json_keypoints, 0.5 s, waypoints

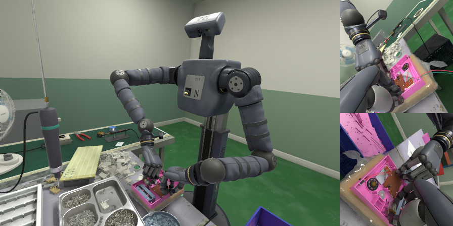R 415 79 58, 36 0 -93, -15 99 -6, 11, tips 15 30 124, 15 67 125, 6 45 63, -10 43 56, -22 42 51. L 371 174 54, 18 -22 -96, -11 96 -25, 0, tips 15 -38 125, 21 -51 126, 4 -52 126, -13 -47 121, -28 -49 109. Camera 701 551 497, -60 -75 -26, -79 61 6
{"right": {"points": [371.9, 78.6, 169.4, 417.8, 63.3, 58.5, 413.1, 94.4, 56.7], "thumb": [15.2, 29.6, 124.3], "index": [15.3, 66.8, 125.3], "middle": [6.3, 45.2, 62.8], "ring": [-10.1, 43.1, 55.9], "little": [-21.8, 41.6, 51.3]}, "left": {"points": [348.7, 201.1, 169.3, 369.5, 183.9, 52.0, 371.6, 164.6, 56.9], "thumb": [15.0, -38.3, 125.0], "index": [21.3, -50.9, 125.8], "middle": [3.5, -51.5, 125.6], "ring": [-12.5, -46.6, 120.9], "little": [-27.5, -49.0, 109.0]}}

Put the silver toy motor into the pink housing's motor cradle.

{"right": {"points": [374.5, 78.3, 184.9, 416.7, 63.6, 72.3, 413.3, 96.6, 71.6], "thumb": [15.0, 26.8, 124.3], "index": [15.2, 67.3, 125.3], "middle": [6.3, 44.2, 64.8], "ring": [-10.0, 42.1, 57.9], "little": [-21.8, 40.6, 52.3]}, "left": {"points": [348.8, 201.1, 169.0, 369.6, 183.7, 51.6, 371.7, 164.4, 56.6], "thumb": [16.0, -48.0, 122.0], "index": [21.0, -47.9, 124.7], "middle": [4.0, -48.4, 124.4], "ring": [-12.5, -47.1, 121.8], "little": [-27.4, -49.0, 108.9]}}
